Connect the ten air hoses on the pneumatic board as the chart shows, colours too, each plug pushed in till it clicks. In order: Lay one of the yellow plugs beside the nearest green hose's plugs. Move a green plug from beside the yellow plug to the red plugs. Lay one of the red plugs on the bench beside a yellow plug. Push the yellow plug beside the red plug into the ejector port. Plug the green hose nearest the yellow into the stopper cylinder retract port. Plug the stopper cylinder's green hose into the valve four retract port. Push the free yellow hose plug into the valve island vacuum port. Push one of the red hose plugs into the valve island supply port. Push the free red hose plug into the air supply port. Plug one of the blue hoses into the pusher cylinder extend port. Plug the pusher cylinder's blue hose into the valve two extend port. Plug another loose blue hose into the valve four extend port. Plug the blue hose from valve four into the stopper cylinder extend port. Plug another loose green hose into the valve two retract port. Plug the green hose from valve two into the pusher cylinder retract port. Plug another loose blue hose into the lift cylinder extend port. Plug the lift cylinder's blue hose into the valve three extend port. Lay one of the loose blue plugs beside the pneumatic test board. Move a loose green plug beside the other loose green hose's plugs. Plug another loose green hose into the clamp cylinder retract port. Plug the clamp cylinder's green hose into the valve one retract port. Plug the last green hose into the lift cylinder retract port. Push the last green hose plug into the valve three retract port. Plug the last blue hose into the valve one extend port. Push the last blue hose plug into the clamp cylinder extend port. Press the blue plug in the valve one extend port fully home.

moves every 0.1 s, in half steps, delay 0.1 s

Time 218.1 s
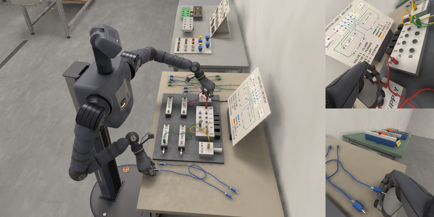C541 R471807475547588504509500400002t518533606i518558608m506544567r491540559l479541554e381773454 L558792613510599503425506566000t518464604i520445606m506455562r490457555l478458550e463728651

R504468502e507502502 L498502501
R503478500m500501499r500502499 L500502500
R500490500
R500496500
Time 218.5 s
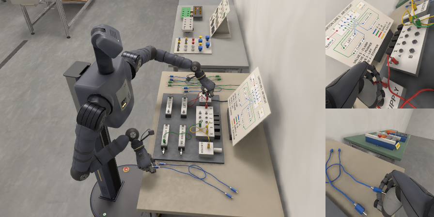C541 R472800475547588504509500400003t518533606i518558608m506544565r490542558l478541552e382774454 L558792613509600503425505566000t518463606i520445607m506455563r490457555l478458550e463726651

hold
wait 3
Lt501491496
R503498500
R507480500502498499500e495502514 Lt500496498i500503498m500501503r500501502l500501501
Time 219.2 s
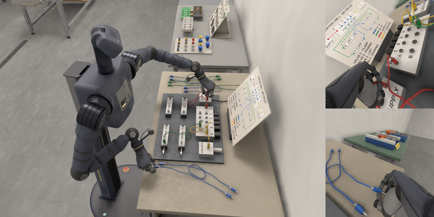C541 R472800475547588504509500400003t518533606i518558608m506545564r490542557l478541552e382774454 L558792613509600503425505566000t518463606i520445607m506455563r490457555l478458550e463727651

R515460496504494499500e497504522 Lt500499499i499499499m500502507r500502506l501501503
R540450490511480502500e522508499 L498500501t500509501i498487501m500501507r500501506l501502507
R569448482518468501500e551510468 L500494500t499508502i498494501m500500507r500502508l500502505
R586460477524460502500i501496498e567508449 L502488499t499512501i498488501m500500504r500501505
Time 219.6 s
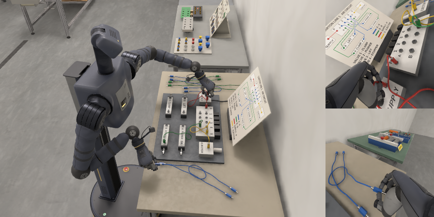C541 R476793475546588511516504401003t518533606i518558608m506545564r490542557l478541552e384775456 L557792614509600503425505566001t518465605i519441607m506457568r490459561l479460554e463726651

R590476477525458503500t500504498i501495498m500500499r500500499e572502440 L502484499t499514501i498485500m500499507r500501503l500500502
R590484477525456503500i501494498l500501499e574494436 L500478500t497516507i497478511m500500503r500500501
R590484477524454502500t500505497i501494497r500501499e576488435 L500472500t498516514i498484515l501500502
R592480475526452498500t501506497i501493497e573482434 L500468500t499513514
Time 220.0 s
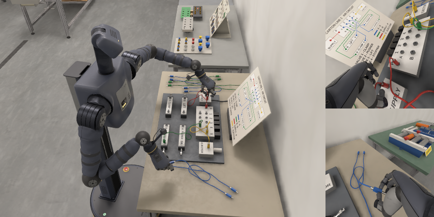C541 R495786471536584540545522413003t518534606i518558608m506545564r490542557l478541552e399776445 L558788614509600503425504566028t516482609i515422612m506456575r490460566l478461558e463724652

R591476474527452492500t501507496i501492496e566476438 L500466500t500510509i501496505
R576468475529456483500m500501499 L500460500t500505504l500500501
R557460476531464471500t501508497i502491496 L497456500
R533454485531474461500 L497450500t500499500e500470507
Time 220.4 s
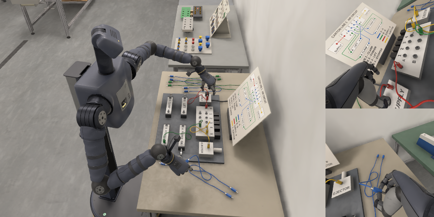C541 R512781468523575562570532436002t518534606i518558608m506545563r490543556l478542551e413771432 L558782614509600503425505566047t515496623i515411624m506457575r490460566l479461559e463719654

R514454495532484456500 L496450491498502501500e499476506
R501456502534490452500 L486452442488504504500e508482501
R495458506534494452500 L474458389476508508500e514484499
R492464506530496457500 L470472372472510509500e522488496
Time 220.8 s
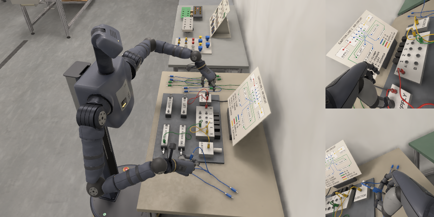C541 R518770467527551582588521457002t518534606i519557608m506545563r490543556l478542551e407770429 L557771611508600501426505567047t515496624i515410624m506457575r490460566l479461560e463713655

R491472504528496464500 L470486375472510509500t500499498i500504495e523522487
R494478505522498473500 L471494379474510509500t500493492i500512484
R495486504515498481500 L471496379476510508500t501489484i501511485
R497494502t500506497i500494497r500500499 L470494377478508507500t501490485i501509490
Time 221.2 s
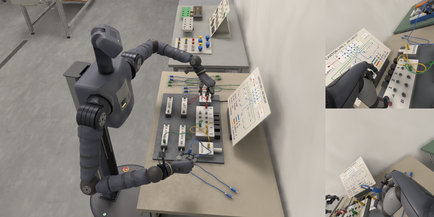C541 R517760468536520591593501463003t518534607i519557608m506545563r490543556l478542551e399771433 L549766580500598479431515571040t515493621i515418618m506457575r490460566l479461560e468718652

Rt500504498i500496498 L470490375479508509500t501491491i501509498
R500500500m500499501r499500500 L470488375480508507500t501491497
Rr500500501 L470486377482506506500t501490500i501505500
Rl501499501 L468484379484504505500t500496500i500501499
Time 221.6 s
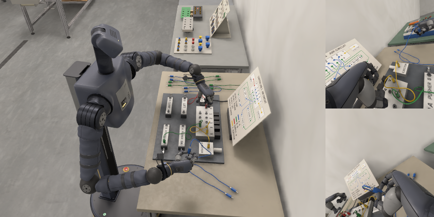C541 R517759469536516592593498464002t518534607i518557608m506545563r490543556l478542551e399772435 L543764553492593465434522572021t517479607i517430608m506457575r490460566l479461560e475733643

L465482378486504505500t499502499i500503498m500500498r500500499l500500499
L464480377488504504500t499504500i500503500m500500499r500500501l501500500
L467480377489504506500t500498500
L467478377489502506500m500500501r500500501
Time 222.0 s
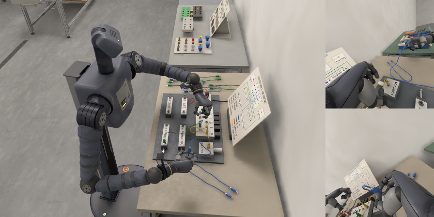C541 R517759469536516592593498464002t518534606i518557608m506545563r490543557l479541552e399772435 L535760526487589456436526572017t516477606i517433607m506457573r490460566l479461559e484746628

L465476378491502504500t501495500
L464474379492502506500t500499499i500503499r500500499
L463474382492502509500t501496498i501506498m500500497r500500497l500500498
L466476393492502506500t500500499i500501500m500499500r500500499l499500500
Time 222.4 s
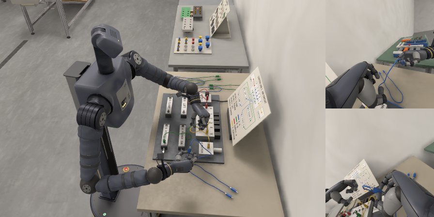C541 R517759469536516592593498464002t518534606i518557608m506545563r490543557l479541552e399772435 L527755499482585450436528571012t517473606i517435608m506457574r490460566l479461560e492755607

L470480405494502505500t500500501i499498501m500500501r500500501
L477484427495500504500l500500501
L484486449497500502500i500498500
L491492474
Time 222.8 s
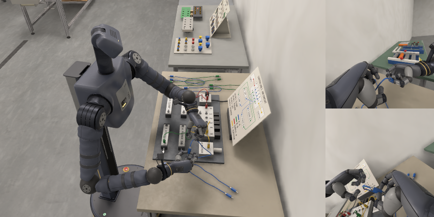C541 R517759469536516592593498464002t518534606i518557608m506545563r490543557l479541552e399772435 L521750478478582447435528571011t517472606i517435608m506457574r490460566l478461559e496758588

L497498492498500501500
hold
hold
hold
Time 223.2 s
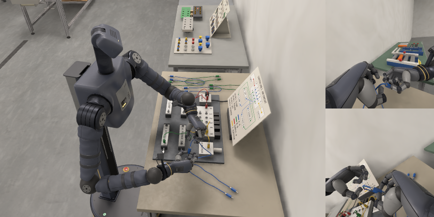C541 R517759469536516592593498464002t518534606i518557608m506545563r490543557l479541552e399772435 L520749474477581446435528571012t517472607i518434608m506457574r490460566l479461560e496759584

hold
hold
L495504494505498496500
L490512487508496491500
L487518482509496488500
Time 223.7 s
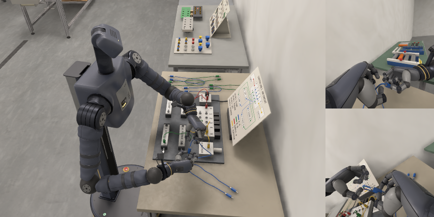C541 R517759469536516592593498464002t518534606i518557608m506545563r490543557l479541552e399772435 L520750474478582447435528571012t517472607i518434608m506457574r490460566l479461560e496759584

L488522481507496490500t500496500i500504500
L491520484t500497499i500502499r500500499
L496516491503498498500t500497500i500503500r499500500
L498510497t500499499i500501499
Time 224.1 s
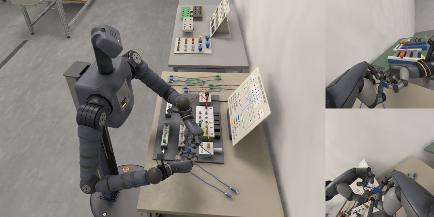C541 R517759469536516592593498464002t518534607i518557608m506545563r490543557l479541552e399772435 L517754470485586451435529570008t517469606i518437607m506457574r490460566l479461560e495760580

L499504498500500500500t501497499i501504499m500500498r500499498l500500498
Lt500501500i500501500m500499500r501500500l501500500
Lt500499500i500503500m500500499r500500499l500500499
Lt500499501i500502501m500500501r500500501l500500501
Lt500499500i500501500
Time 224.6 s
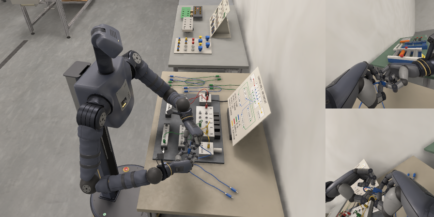C541 R517759469536516592593498464002t517534607i518557608m506545563r490543557l479541552e399772435 L517755470485586451435529570005t517468606i518440607m506457573r490460565l479461559e495760580

Lt501496499i501503499m500500499r500500499l500500499
Lt500500499i500501500m500500501r500500501l501500500
Lt500498499i500503499m500500499r500500499l501500499
Lt500495498i500505498m500500497r500500497l501499498
L499502498t501494498i501506498r500500497l501500497
L498506497t500496499i500503499m500500497r500500497l500500497
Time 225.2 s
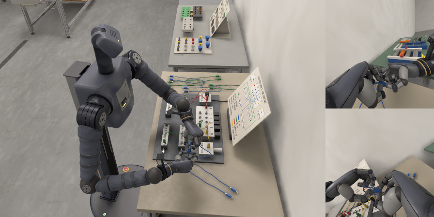C541 R517759469536516592593498464002t518534607i518557609m506545563r490543557l479541552e399772435 L517755470485586451435529570000t518465605i519444606m507457572r490460564l479461558e495760580

Lt501495498i501504498m500500497r500500497
Rt502504498i501495497m500500501 Lm500500497l500500498
Rt502505498i501494497 Lt501495498i501505498m500500497r500500497l501499498
Rt502506497i501494496m500501500l500501499 Lm500500497l501499498
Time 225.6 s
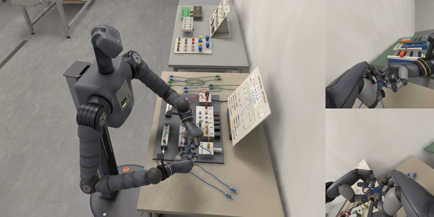C541 R517759469536516592593498464002t517534606i518557608m506544564r490543557l479541552e399772435 L517756469485586451435529570000t518463605i519444606m507456569r490460561l479461555e494761580

Ri501493496r499500499 Lt500495498m500500497r500499497l500499498
Rt502508496i502492495m500500499
Rt502509496i502491495 Lt500494498m500500497l500499498
Lr499499499l500499499
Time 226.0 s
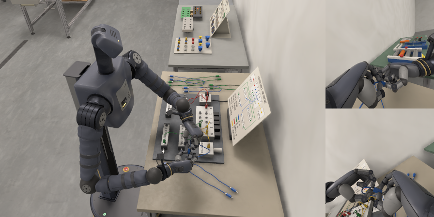C541 R517759469536516592593498464002t518534606i518557608m506545563r490543556l478542551e399772435 L517756469485586451435529570000t518463605i519444606m507456566r490459558l479459552e494761579

hold
Lm500499498r500499499
hold
hold
Rt501506497i501494497 Lr499499499
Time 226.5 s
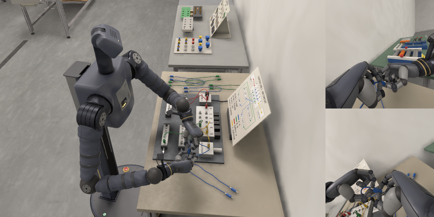C541 R517759469536516592593498464002t518534607i519557608m506545563r489543556l478542551e399772435 L517756469485586451435529570000t518463605i519444607m507455563r490458556l478458551e494761579

Rt500502499i500498499
Rt500499500i500501500
Rt500497500i500502500
Rt501495502i500504500
Rt500495500i499507500m500500501r500500501l500500501 Lt500496499i500504499r500499500
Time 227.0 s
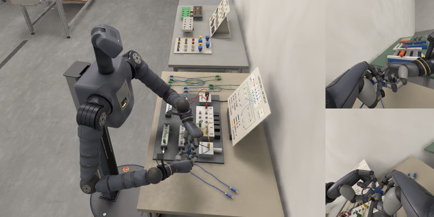C541 R517759469536516592593498464005t518532607i519559608m506545563r489543556l478542551e399772435 L517756469485586451435529570000t518463605i519444607m507455563r489457556l478458551e494761579

Rm500499505r500499502l501498503 Lt500498499i500503499m500500501r500500501
Rm500498507r500498506l501497504 Lm500501502l500501501
R498500497i499502500m500499507r500499504l500499504 Lr500501502
R493498485m500500506l500500503 Lm500501502l501501501
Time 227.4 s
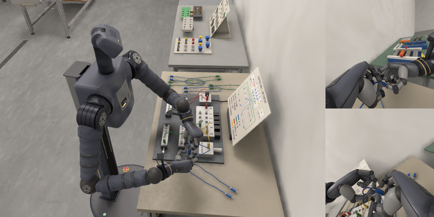C541 R517759469536516592593498464011t518528606i518565608m506543569r490541560l479540555e399772435 L517756469485586451435529570000t517463606i519444608m507456564r490458557l478459552e494761579

R487494470r501498503l500500503
R478492444r501498504
R470492430496502505500i500500499r500499503 L502498503503500500500
R469502453489506521500m500500501l501500501 L509492518510500500500
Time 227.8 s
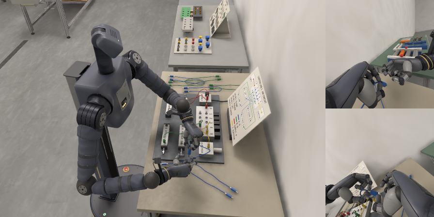C541 R513758460536516592593498464012t518528606i517566608m506543573r491539564l478540558e396770432 L517756469485586451435529570000t517463606i519444608m507456565r490458558l479460552e494761579

R473512488479510536500r500501501e475460444 L516486541518498501500
R476518508475510544500l500500501e493468455 L522482569527498499500
R481520515474510548500e516480465 L522480591533500500500l500500501
R482522516474510552500 L514482608532500499500t501496499i501504498l500499500
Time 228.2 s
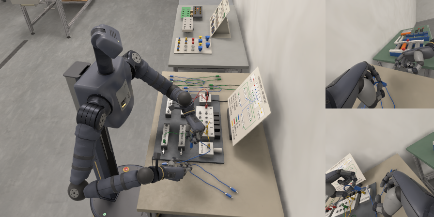C541 R507762457534540585588517457012t518527606i517567608m506543574r490540566l479540559e391762421 L521753481486593465434518573000t517463606i519444608m507456565r490458558l479460552e499756583

R482526519476508554500 L506490616529500498500t501495498i501505498m500499499r500499499l500499499
R479528521476506554500 L495500622522502496500i501505497r500499498
R475528527476506554500 L487506625516502495500t500494497i501506497m500499498
R470530533476508554500 L480514626511502494500t500493497i501507496l500500499
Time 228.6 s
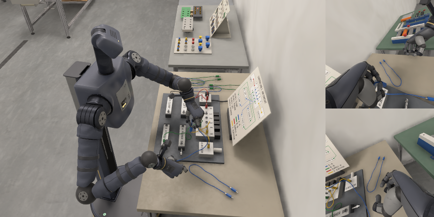C541 R502769460518565574574541446012t518527606i517567608m506543574r490540566l478540559e402760415 L521752507488598483435506575000t518463606i519444608m507455564r490457557l478459552e502749599

R465532539474508552500 L479520624508504494500
R459532549472512549500e592502515 L478526623505504494500t501493497
R458530554468514544500e596490510 L477536618504504495500
R462528549471516535500e586486510 L479556601502502496500t501494497i501506497
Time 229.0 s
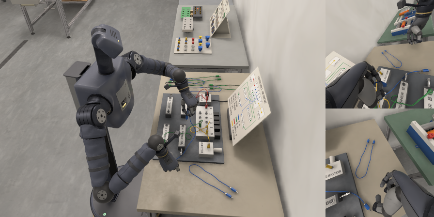C541 R493776469497581558550552431012t518527606i517567608m506543574r490540566l478540559e420760416 L517757533493599488436505577000t518463606i519444608m507455563r490457556l478459551e489743627

R468524544474516525500e583468497 L483572583502502496500t500497499i500503498
R473524543475514519500e597436479 L486582558502502496500m500500501r500500501l501500501
R475524539474516515500e613414480 L492586536m500501502
R474530542471520515500e625410506 L497574520i501504498r500500502l501500502
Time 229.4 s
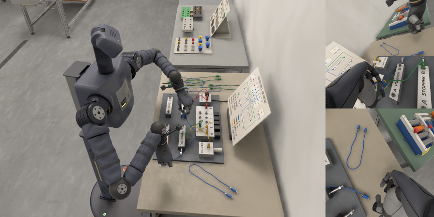C541 R486782477489591541533542415012t518527606i517567608m506543574r490540566l478540559e439752415 L513773550496599489438506578000t517463606i519444608m507455563r490457557l478459551e471729647

R474534545467524515500e631416541 L499554508
R476548541467524515500e610446565 L501532504
R478568537471522515500e573488576
R482570529481516512500e542506561 L499502498
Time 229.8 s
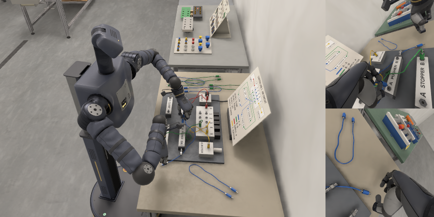C541 R482789484486596522516524404012t518527606i517567608m506543574r490540566l478540559e465736422 L513783552496599489438506578000t518463606i519444608m507456564r490457559l478459553e466730648

R491556514492508506500e525500536
R498534504497502502500e514494515
R498514501
hold
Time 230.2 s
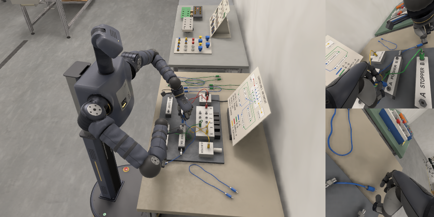C541 R479802488482597514507515401012t518527606i517567608m506543574r490540566l478540559e471736431 L513783551496599489438506578000t517463606i519444608m507456564r490457559l478459553e466731648

hold
hold
hold
hold
R503500500501494494500 L498508497518500491500t500496498r500500499l500500499
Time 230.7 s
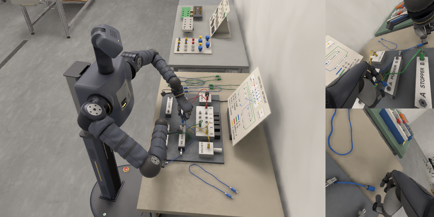C541 R479802488482597514507515401012t518527606i517567608m506543574r490540566l478540559e471736431 L513783551496599489438506578000t517463606i519444608m507456564r490457559l478459553e466731648

R503502500503490488500 L496516495532500483500
R503504498504484479500 L499516496525498486500i501505498m500499500
R506504495505478474500 L500514497t501495497i501505497m500499499r500500499l500500499
R508506497505476471500 L500512500502500499500r500500498
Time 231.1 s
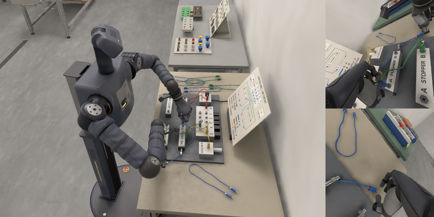C541 R480803488492599515518516403012t518527606i517567608m506543574r490540566l478540559e471736429 L513786551504600505437499578000t517463606i519445608m507455564r490457558l478459552e467739644

R506510498508478471500 L498510501m500500499
R503516498507482477500 L498510501t500496498i500504498
R503520498506486485500 L499510498m500500501r500500501
R502524499504492492500 L500512500l501500501
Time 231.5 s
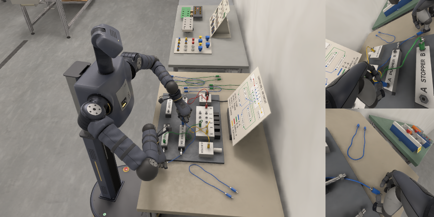C541 R482805487507598519535516408012t518527606i517567608m506543574r490540566l478540559e469735425 L513788552504600505437499578000t518463606i519445608m507455563r490458556l478459551e467740643

R502524499 L500514503
R502516493e484514492 L500512503t501495498i501505497
R508506487e481510485 Li501506497r500500499
R507502482 Lt500494498i501507497m500500499l500500499
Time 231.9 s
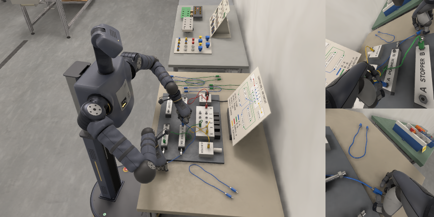C541 R483809487510597521539516409012t518527606i517567608m506543574r490540566l478540559e466737424 L513790551504600505438499578000t518463606i519444608m507455564r490458557l478459552e466740643

R507500482499500498500 Lt501493497i502507496r500499499
R506502491492500496500 Li502508496
R502504499486500495500
hold
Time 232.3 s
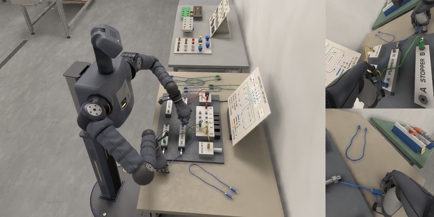C541 R484810483511598518539512409012t518527606i517567608m506543574r490540566l478540559e465737422 L513790551504600505438499578000t518462606i520444608m507455563r490457556l478459551e466741643

hold
hold
Rt500504500i501496500 L500512500t500492496
Rt500505500i501495500 L500518503i500509495l500499500
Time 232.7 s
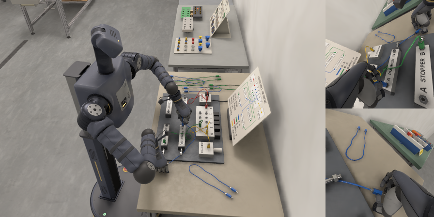C541 R484810483512598515539509408012t518528606i517566608m506543574r490540566l478540559e466738424 L513790551505600505438499578000t518463606i520444608m507455563r490457556l478459551e466741643

L498522504t501491496r500500499
Ri500495500 L499528506
Rt500501500i500495500 L499530506
Rt500502500i500495500 L500530507
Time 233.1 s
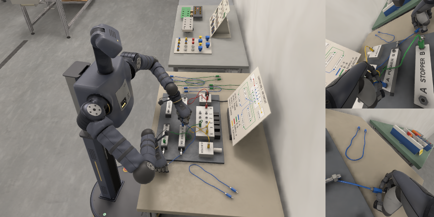C541 R484810483512598515539509408004t518532607i518560608m506543574r490540566l478540559e466738424 L513792551505600504438500578000t517463605i519444606m507455562r490457556l478458551e466741643

Rt500499499i500499499 L500524507
Rt501503498i501497498m500500498r500500498l501500499
Rt500506496i501494496m500500497r500500497l501500497
Rt500507497m500500497 L498524507
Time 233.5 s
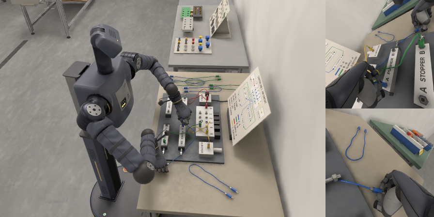C541 R484810483512598515539509408003t518533606i519559607m506543573r490540565l479540559e466738424 L513792551505600504438500578000t517463605i519444606m507455562r490457556l478458551e465741643

Rt500508497i501492497m500500497r500500497l501500497
Rm500500497r500500497 L498524504
R503492500m500500497l500500498
R503484500t500508496m500500497r500500497l500500498 L500522503
